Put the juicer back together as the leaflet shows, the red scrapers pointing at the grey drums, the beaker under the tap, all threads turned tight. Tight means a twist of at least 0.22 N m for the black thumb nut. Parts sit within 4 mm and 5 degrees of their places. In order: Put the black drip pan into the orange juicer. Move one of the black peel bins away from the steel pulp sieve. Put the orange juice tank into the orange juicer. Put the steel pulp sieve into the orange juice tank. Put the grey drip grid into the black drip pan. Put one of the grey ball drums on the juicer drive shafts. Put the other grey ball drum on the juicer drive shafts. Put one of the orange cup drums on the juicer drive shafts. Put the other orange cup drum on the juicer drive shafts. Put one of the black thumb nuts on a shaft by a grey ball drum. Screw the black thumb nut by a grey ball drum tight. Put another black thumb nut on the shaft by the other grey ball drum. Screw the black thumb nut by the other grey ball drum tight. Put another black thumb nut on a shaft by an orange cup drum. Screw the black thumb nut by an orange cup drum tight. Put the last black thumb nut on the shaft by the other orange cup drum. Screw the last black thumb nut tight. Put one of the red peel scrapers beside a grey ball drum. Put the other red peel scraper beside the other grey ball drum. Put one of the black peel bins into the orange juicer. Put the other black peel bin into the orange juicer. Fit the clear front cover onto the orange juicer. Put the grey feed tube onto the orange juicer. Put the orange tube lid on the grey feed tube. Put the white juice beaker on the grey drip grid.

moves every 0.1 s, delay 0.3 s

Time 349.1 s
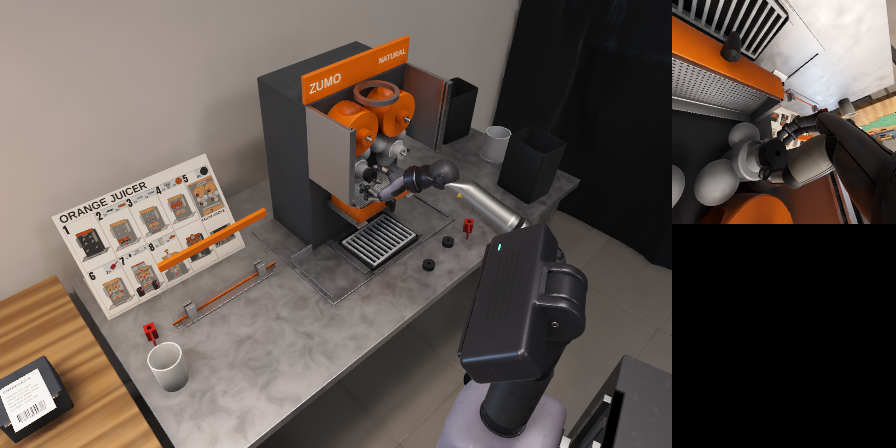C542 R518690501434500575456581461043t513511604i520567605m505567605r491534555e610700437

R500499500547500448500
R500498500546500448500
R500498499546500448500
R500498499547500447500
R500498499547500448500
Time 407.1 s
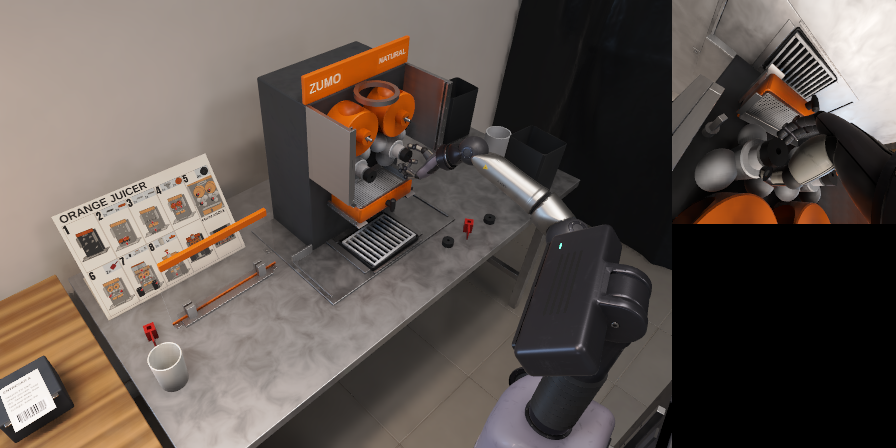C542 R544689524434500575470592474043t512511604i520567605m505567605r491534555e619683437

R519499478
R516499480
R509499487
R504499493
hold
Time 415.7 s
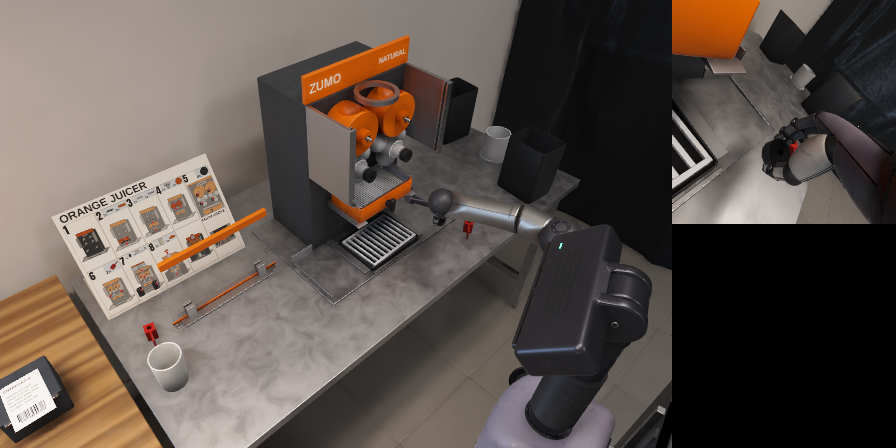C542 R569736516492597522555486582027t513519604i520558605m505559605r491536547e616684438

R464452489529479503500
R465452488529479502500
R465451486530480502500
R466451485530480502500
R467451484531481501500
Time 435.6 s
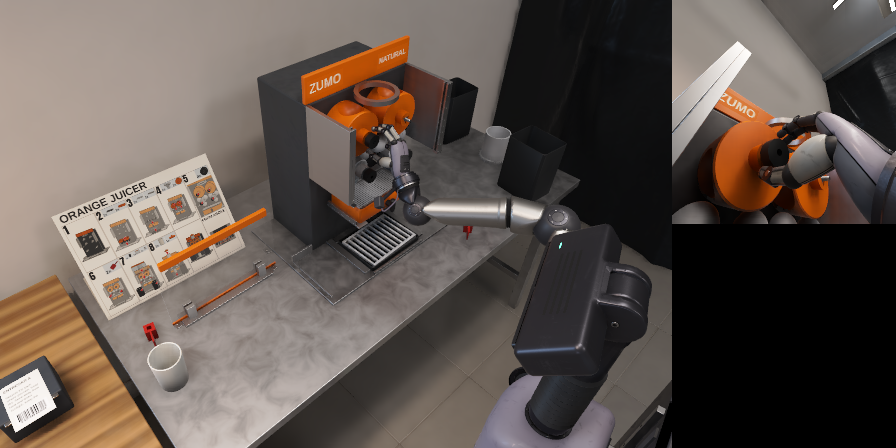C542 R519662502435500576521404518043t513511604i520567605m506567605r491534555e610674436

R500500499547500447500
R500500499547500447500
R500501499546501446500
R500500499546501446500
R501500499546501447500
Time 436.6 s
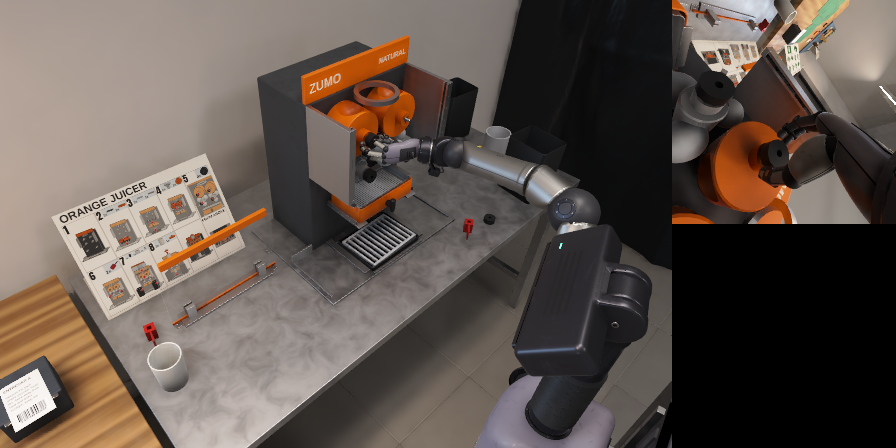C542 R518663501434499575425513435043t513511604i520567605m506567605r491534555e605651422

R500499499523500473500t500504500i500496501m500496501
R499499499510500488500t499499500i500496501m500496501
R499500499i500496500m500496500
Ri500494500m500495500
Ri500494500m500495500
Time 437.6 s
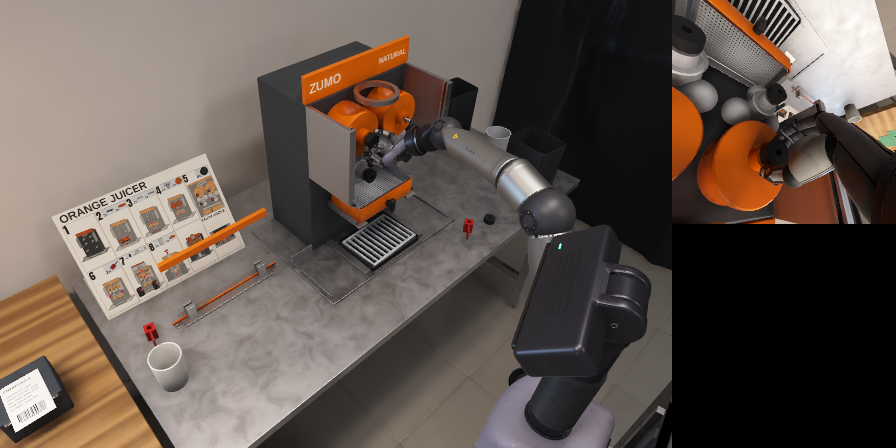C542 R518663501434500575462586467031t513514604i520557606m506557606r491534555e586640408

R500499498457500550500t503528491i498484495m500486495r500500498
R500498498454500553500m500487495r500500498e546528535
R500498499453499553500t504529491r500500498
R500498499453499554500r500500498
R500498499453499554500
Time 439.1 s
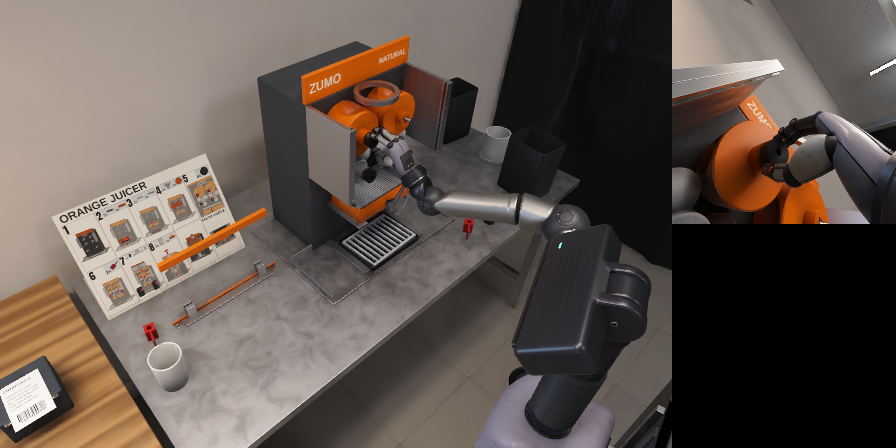C542 R519662502434500575498400498026t511516604i521555605m506555605r491536547e613672435

R499501498453501553500
R499501498452500554500
R499501497453500554500
R499500497453500554500
R499500497453500553500
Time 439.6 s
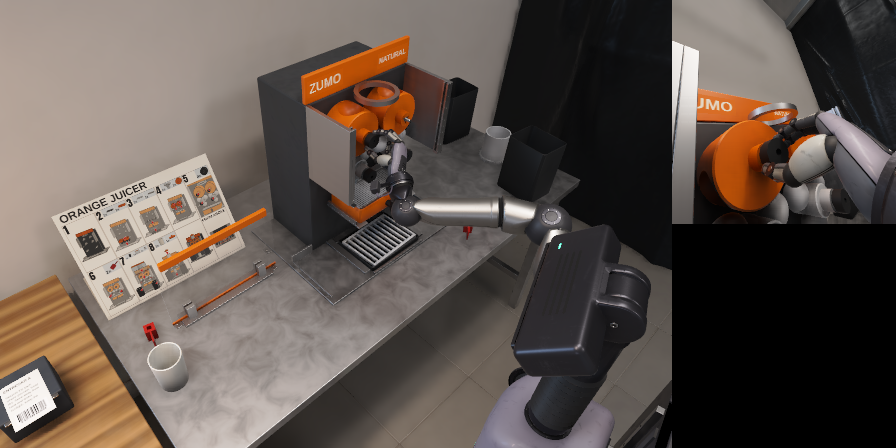C542 R519663502434500575562443554026t512516604i521555605m506555605r491536547e605673437

R499500497453500553500e493501501
R499499497453500553500
R499499497453500553500
R499499497453500553500t506529490i497485495
R499499497454500553500
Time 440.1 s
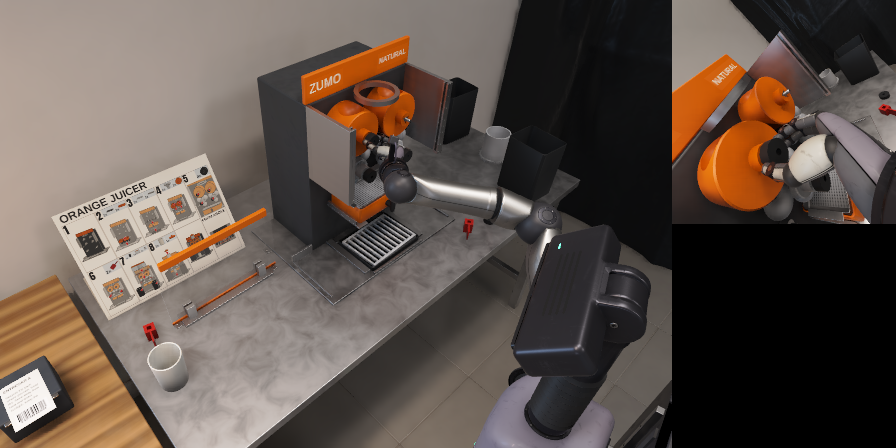C542 R519663502435499576569539561026t512516604i521556605m506555605r491536547e600672437

R499498497454500553500
R500498498454499553500
R500498498453499553500
R501498498453499553500
R501498499453500553500
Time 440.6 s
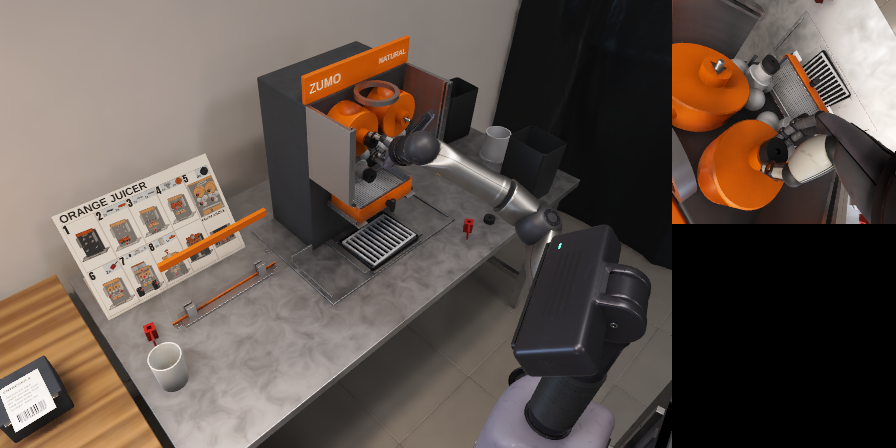C542 R518664502435500576513598512026t514517604i520556605m505555605r491536547e601674438

R501498499454500553500
R501499499454500553500
R501499499454500553500e522534503
R501499499462500542500
R501499499476500526500
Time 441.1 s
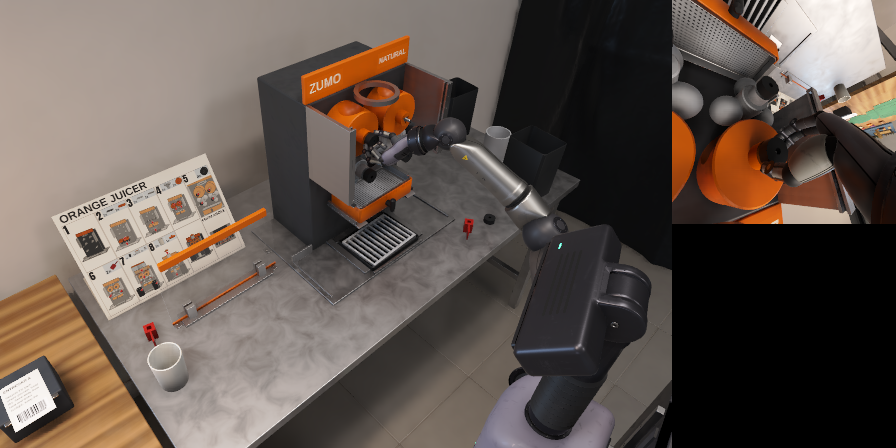C542 R518663501434500575444568452026t514516604i520556605m505555605r491536547e607681439

hold
hold
hold
hold
R500499498495500507500
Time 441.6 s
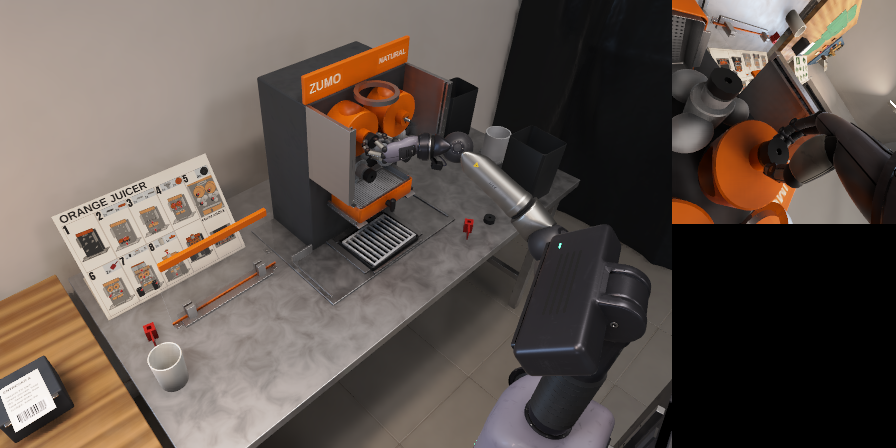C542 R518663502434500575425514435026t510517604i521556605m506556605r491536547e613690440

R501499498490500512500t510529491
R501499498490500512500
hold
hold
Rt512529490
hold
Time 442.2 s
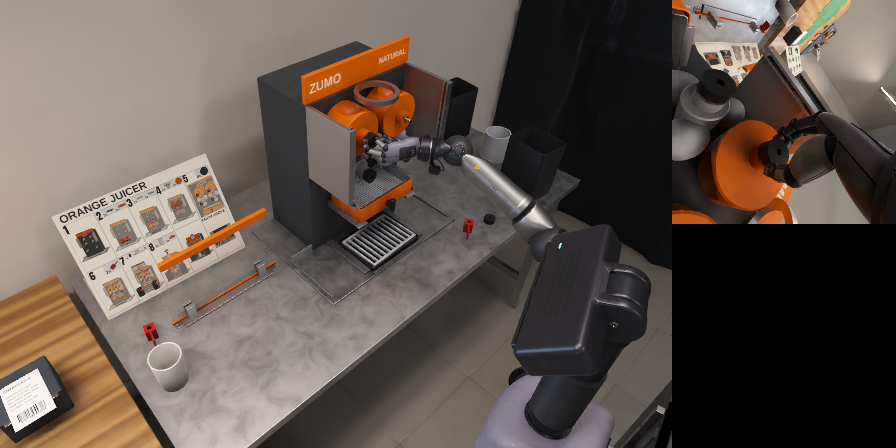C542 R518663502434500575425503434026t509517604i521556605m506556605r491536547e614692440

hold
R500499498496500505500t513530490i496484495
R500499498493500509500
R501499498493500508500
Rt514530489
hold
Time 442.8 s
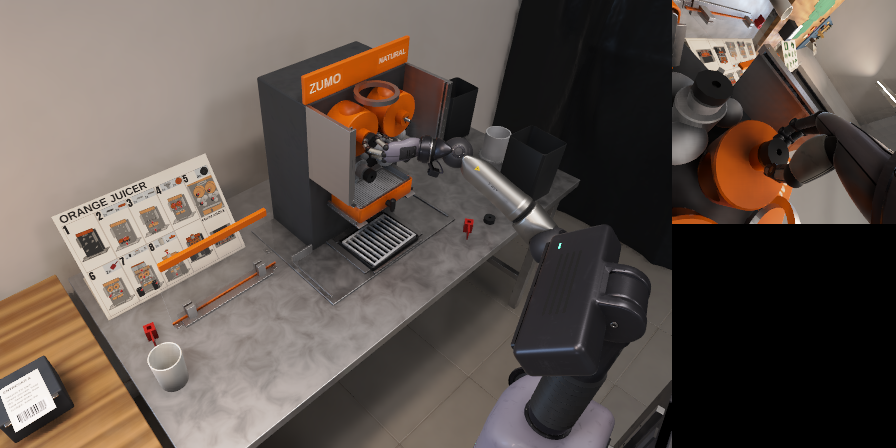C542 R518663502434500575425499434026t509517604i521556605m506556605r491536547e614693440

hold
hold
Rt503515497i499492498m499493498
Rt495499500i500501500m501500500
Rt495498500i500502500m500502500
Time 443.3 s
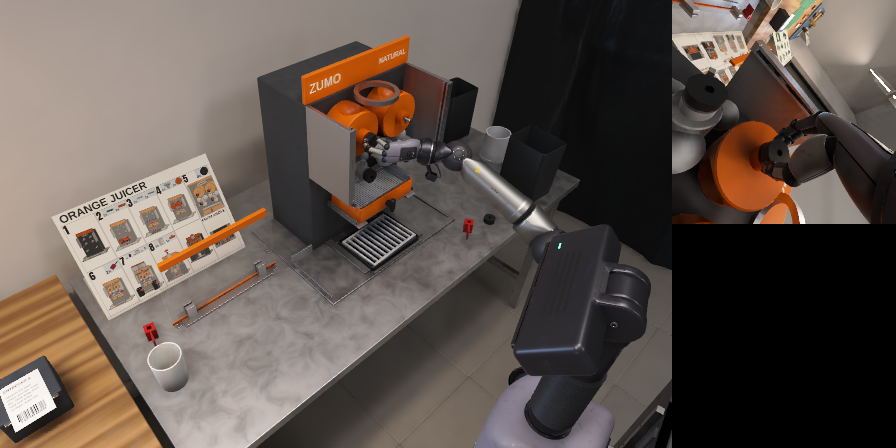C542 R518663502434500575425490434026t515517604i519556606m506557605r491536547e615694440

Rt497497500i500503500m500503500
Rt498496500i500503500m500503500
Rt499494500i500508500m500507500r500499502
Rt500496500i500510499m500507500r500499504
R499499499t501499500i500506500r500499504
Ri500502500r500499505
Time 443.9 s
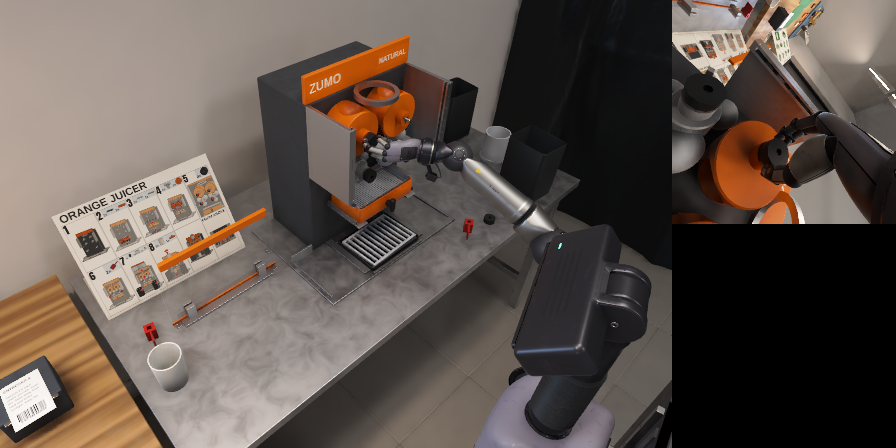C542 R518663502434500575425489435034t512513604i520560606m506560606r491536547e615694440

Rt501501500r500499504
Rr500499504
hold
hold
hold
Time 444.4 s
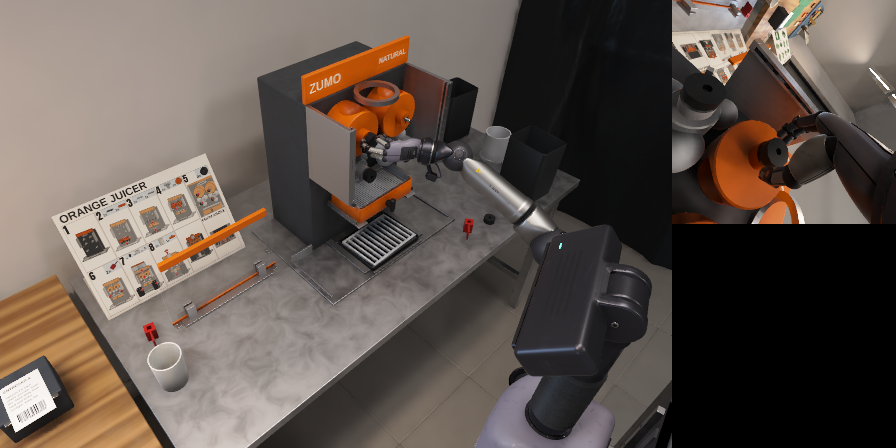C542 R518663502434500575425489435044t512511604i520568606m506567606r491534553e615694440

hold
hold
R499499498
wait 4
R500499498
R502499496
R506499492
R512499485
R518499479
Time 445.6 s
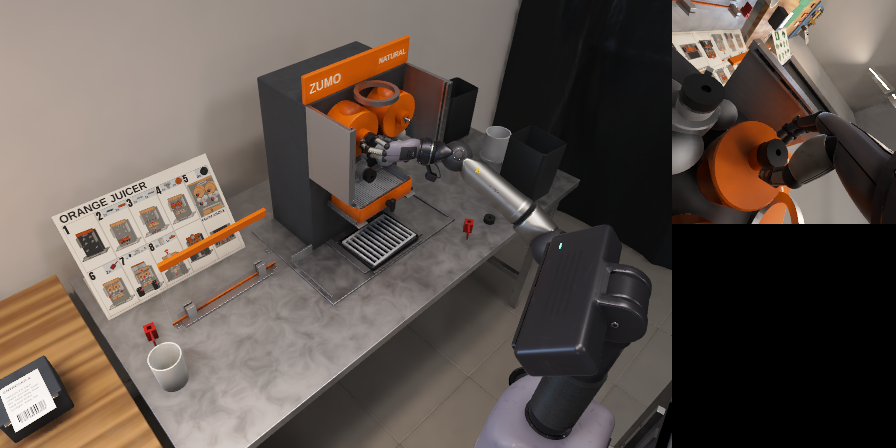C542 R518663501434500575425489435044t512511604i520568606m506567606r491533555e615694440

R518499477
R516499480
R510499487
R505500493500500500500
hold
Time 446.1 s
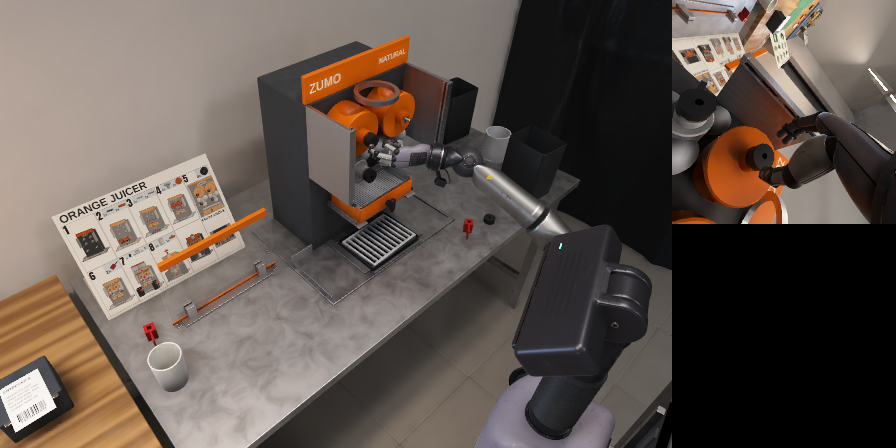C542 R524663495434500575425489435044t512511604i520568606m506567606r491533555e622694438

hold
hold
hold
B500497497
B501487490
B502474479
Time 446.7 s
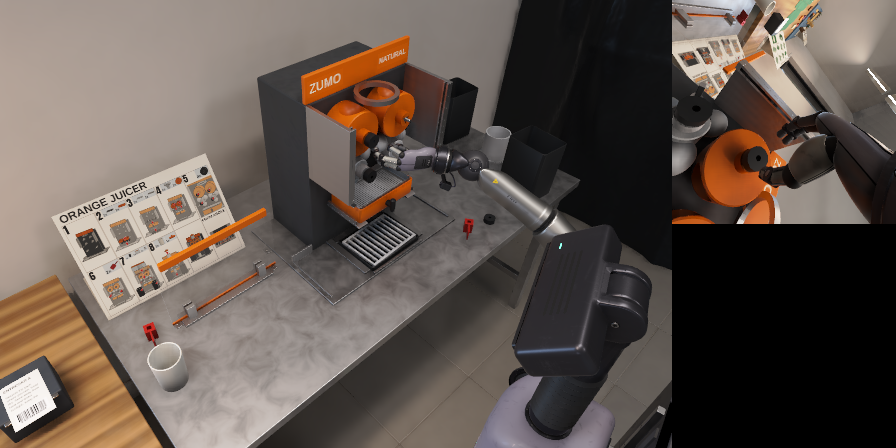C542 R525663493434500575425489435044t512511604i520568606m506567606r491533556e626695436

B503461468
B503450460
B502442454
B502438451
B502438450
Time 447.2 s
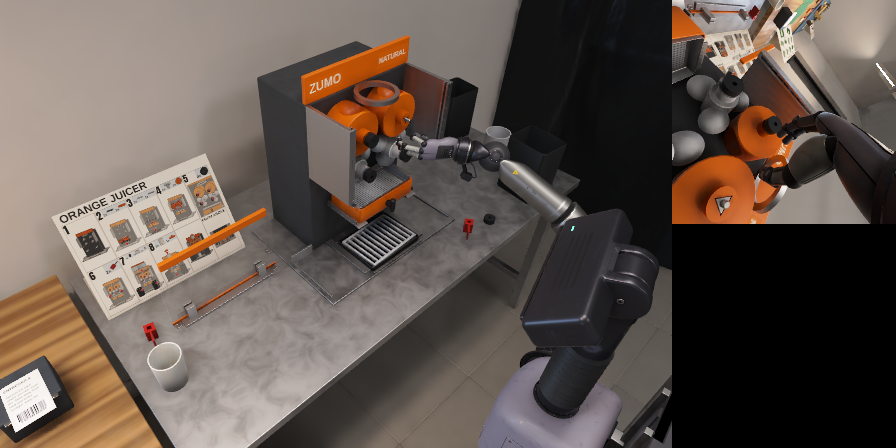C542 R545663507440500580420489441044t512511604i520568606m506567606r491533556e637695442

B503441452
R498498497500500500500 B502448457
B502457465
B502469475
B501483486
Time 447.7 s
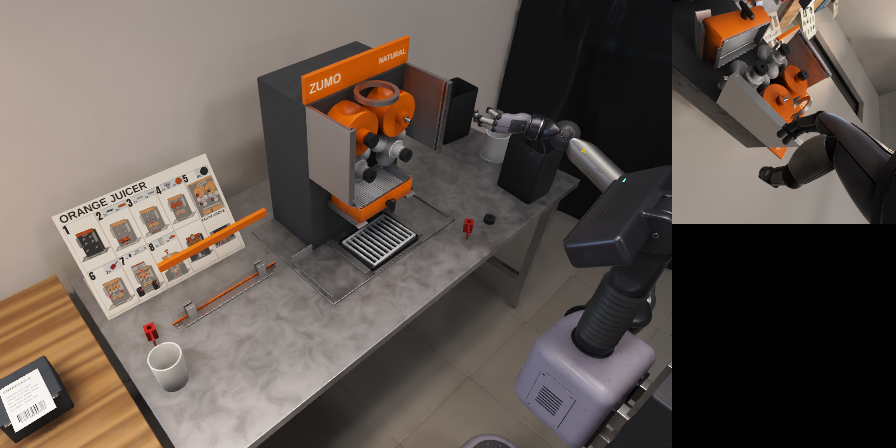C542 R598663537455500589411489456044t512511604i520568606m506567606r491533556e677695455

hold
hold
hold
R501500501
hold
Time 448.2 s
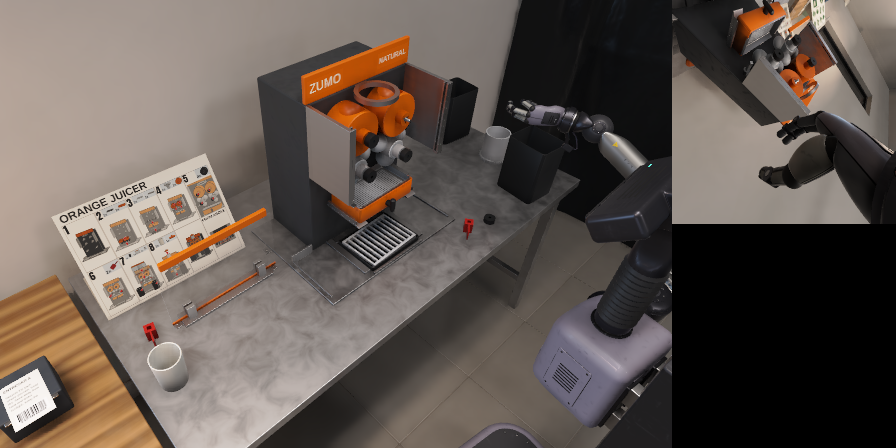C542 R618663544461500592408489461044t512511604i520568606m506567606r491533556e695695459

hold
hold
hold
hold
R502500496496499499500t500495500i500505500m500506500
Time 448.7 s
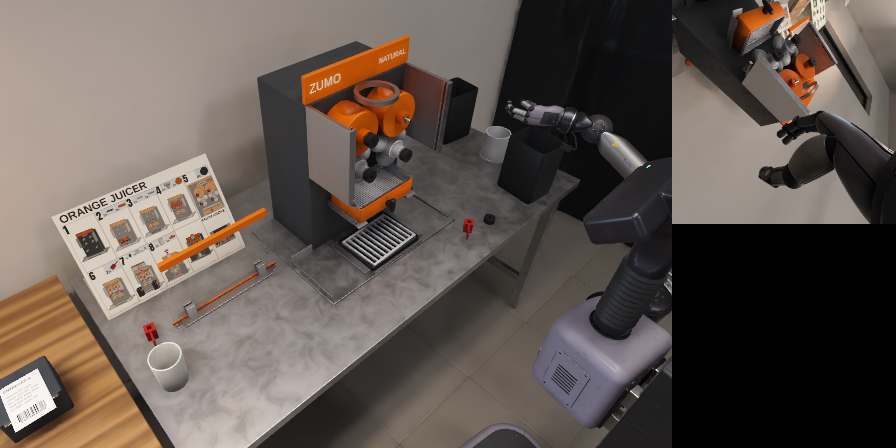C542 R618663544461500592408489461044t512511604i520568606m506567606r491533556e695695459

R505503494491499499500
R508512493483498497500
R509524494476498496500
R506538498471498494500
R502548502469500493500
R498557506468501492500
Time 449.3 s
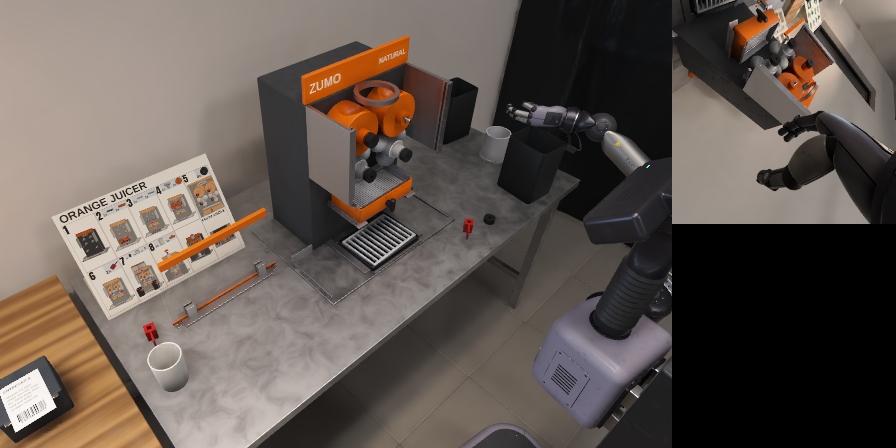C542 R619665542460511591409486461053t512506604i520572606m506573606r491533556e696694458

R495561508468502491500
R494564508467503491500
R493564507468504491500
R494563505468506490500
R495562503469506490500
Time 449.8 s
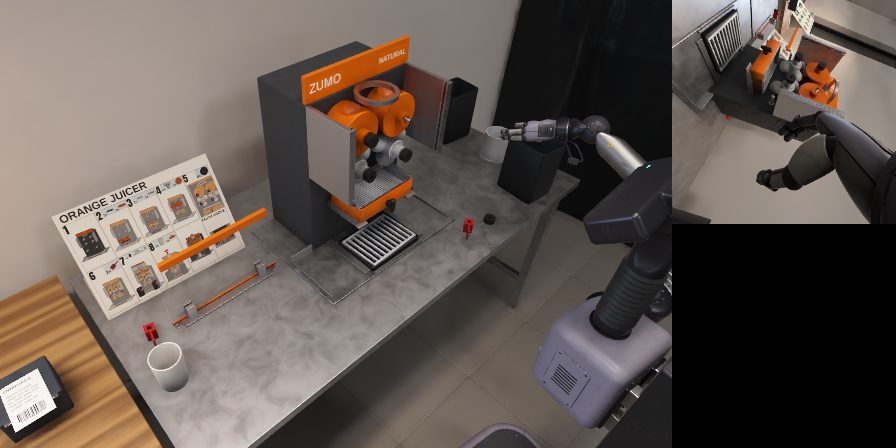C542 R620688544463552577407479469054t512506604i520573606m506573606r491533556e694694460

R496560500469507489500
R497558498469507489500
R497556496470508489500
R497555494470509489500
R497555492471509489500e473511514
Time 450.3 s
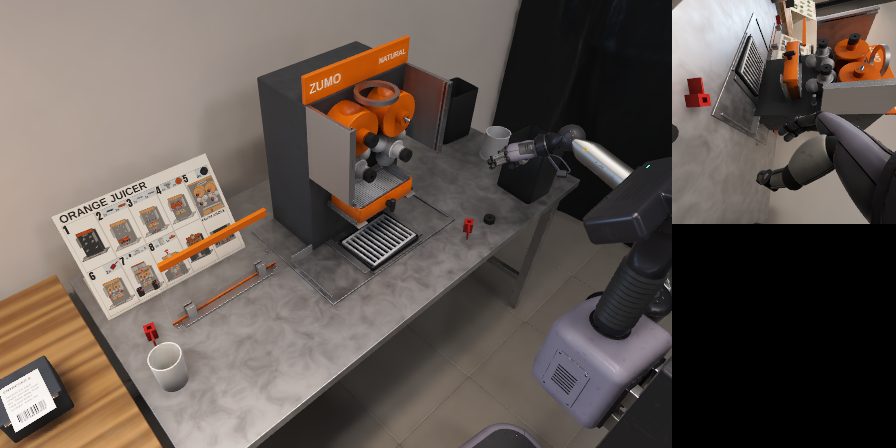C542 R618715545477585548403482486054t512506604i520573606m506573606r491533556e687694465

R497553492473509489500
R497545493479507490500
R497533495485505492500
R498519497491503495500
R499508498496502498500
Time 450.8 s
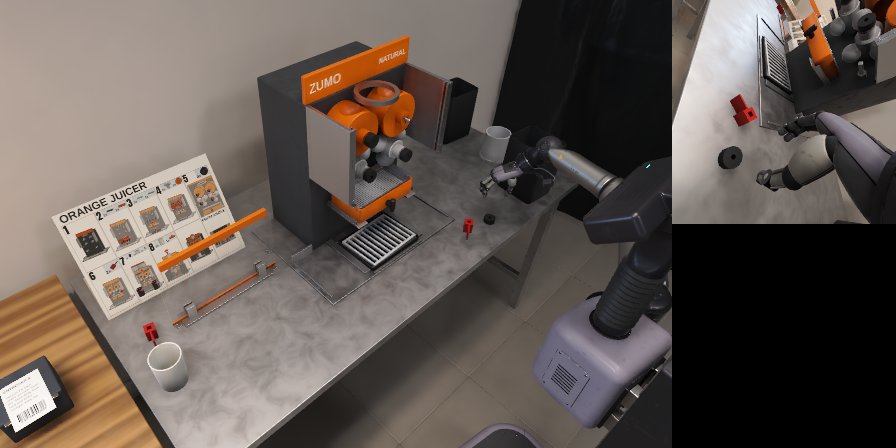C542 R618738541494599511400494503054t512506604i520573606m506573606r491533556e676697471

hold
hold
hold
hold
hold
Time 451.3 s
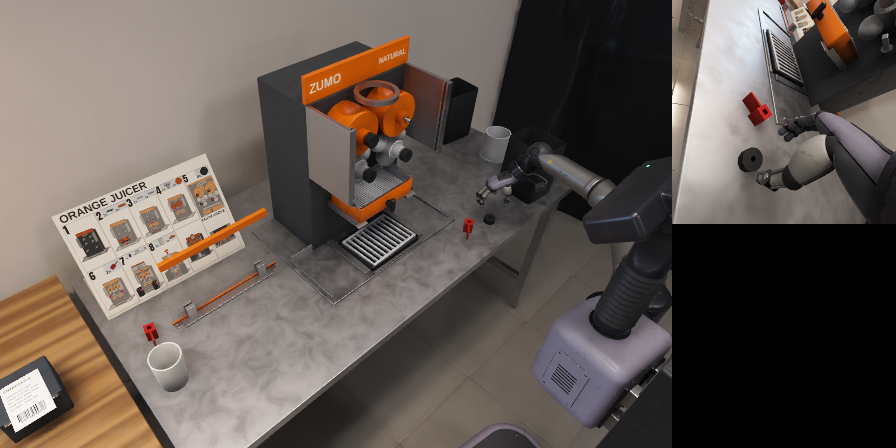C542 R617745540500600500400500507054t512506604i520573606m506573606r491533556e670699474

R500505499
R500512499
R500524498
R500532498
R500533498
R500527499
R500518499
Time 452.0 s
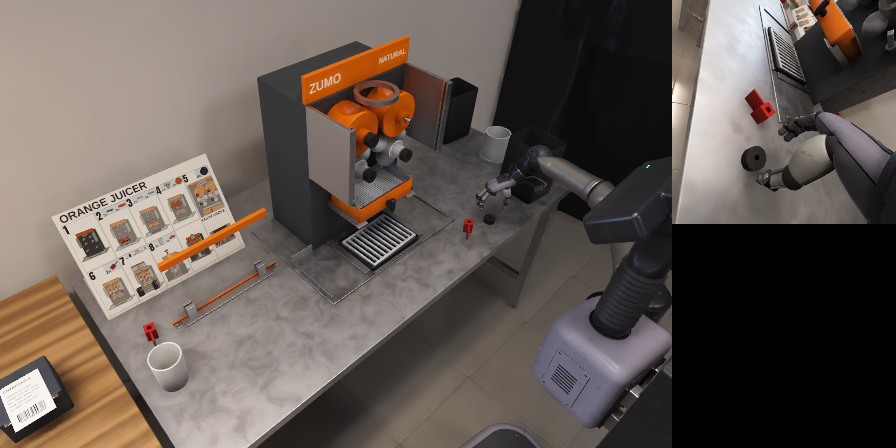C542 R617748540500600500400500507054t512506604i520573606m506573606r491533556e670700474

R500512499
hold
hold
hold
Rt500505500i500498500m499496500
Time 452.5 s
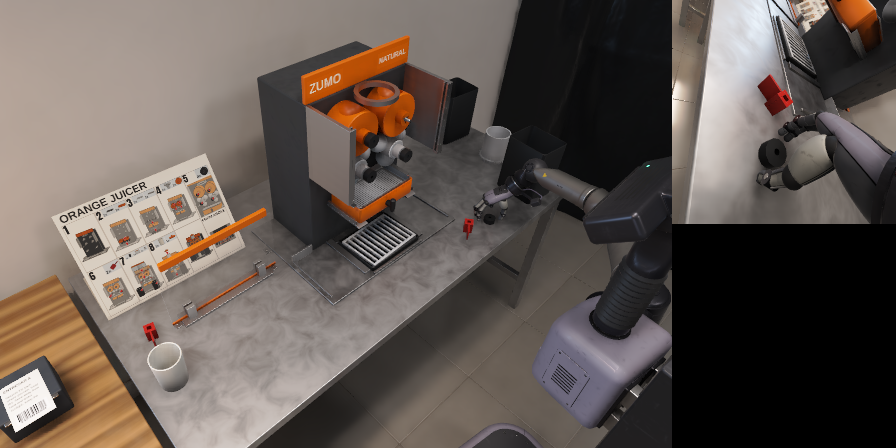C542 R618759540500600500400500507054t512506604i520573606m506573606r491533556e670704474

Rt500506500i500497500m499495500
Rm500495500
Rt500505500i500496500m500494500
Rt500504500i500496500m500494500
Rt500504500i500496500m500494500
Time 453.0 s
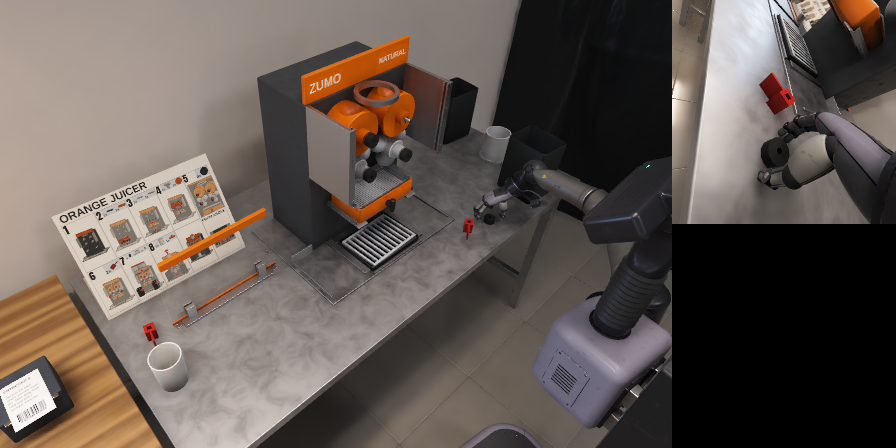C542 R618760540500600500400500507048t512510604i520571606m505570606r491533556e669705474

Rt500504500i500495500m500494500
Rt500504500i500495500m500494500
Rt500504500i500494500m500494500
Rt500499500i500494499m500499499
Ri500493500
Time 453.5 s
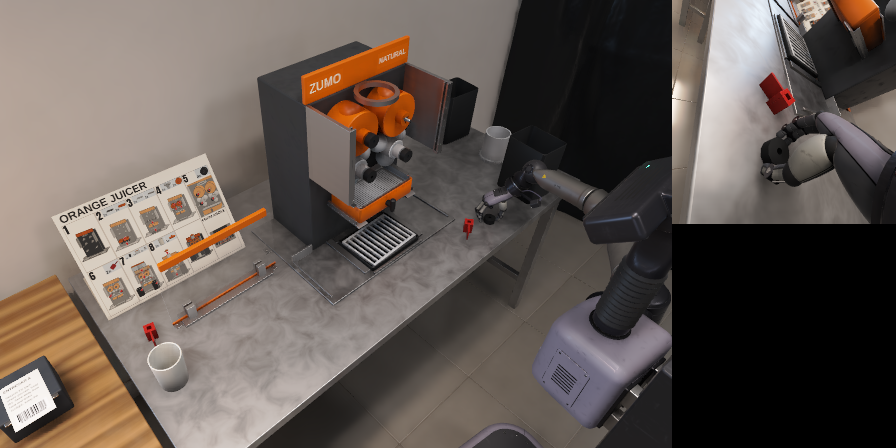C542 R618760540500600500400500507035t512516604i520565606m505561606r491533556e669705474

Ri500494500
Rt501507499i500499499m500496499
Rt502517497i499496498m500493498r500500498
Rt502524494i499492497m500490497
Rt501519495i499492498m500491497r500500497
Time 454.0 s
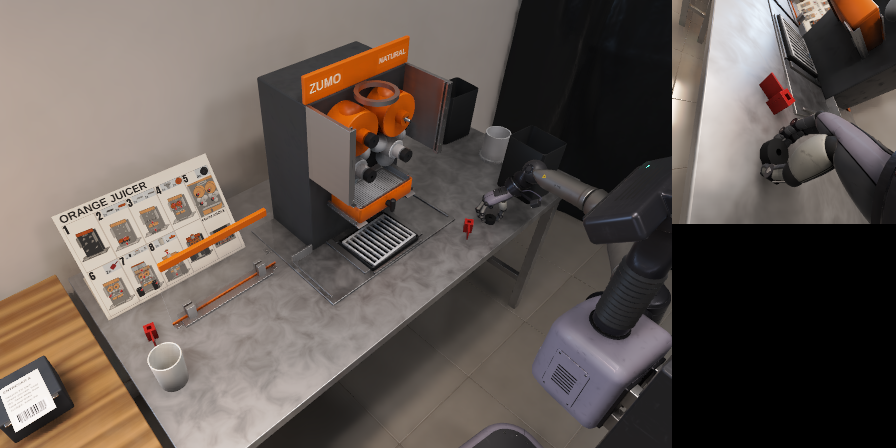C542 R618760540500600500400500507031t512514605i520557606m505559605r491533556e669705474

Rt501514497i499493498m500493498
R500494499r500500498
R500489499r500500498
R500480499m500492498r500500498
R500474498
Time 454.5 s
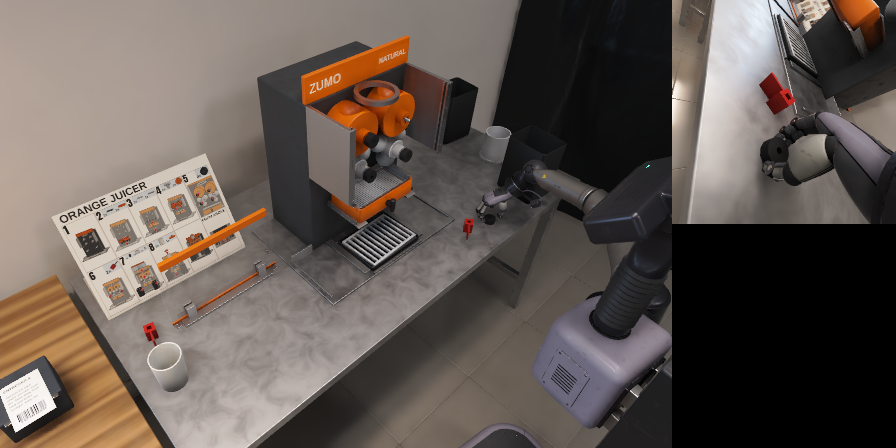C542 R618760540500600500400500507027t513518604i520558605m505557605r491534553e669705474

R499474499r500501498
R500479499
R500487499
Rr500501498
hold
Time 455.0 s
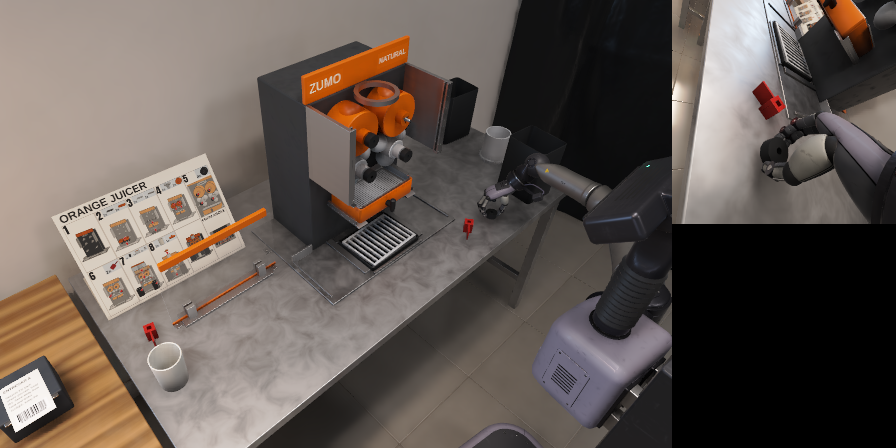C542 R618753540500600500400500507027t513518604i520558605m506557605r491534550e671702473

R499498499
hold
hold
R497493499502496499500
R493485500505492497500
R488474500509485494500
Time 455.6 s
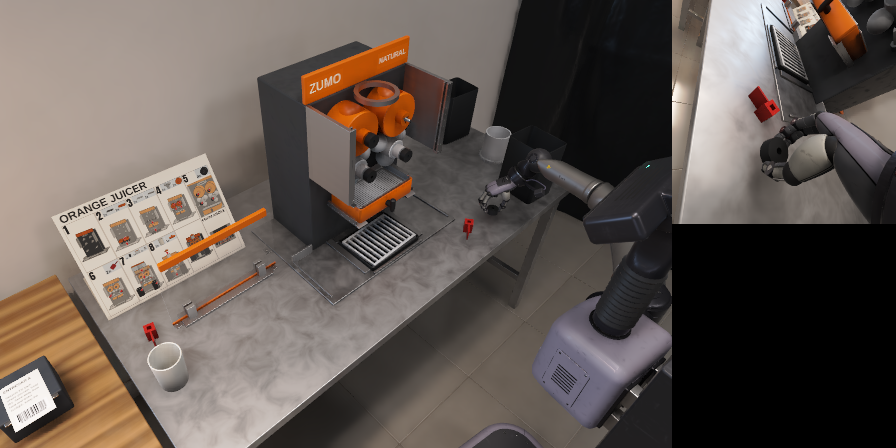C542 R618750540500600500400500507027t513518604i520558605m506557605r491535547e671701473

R483466500512480490500
R480461499514476487500
R478460499514475484500
R478462498514475481500
R479464497514476479500
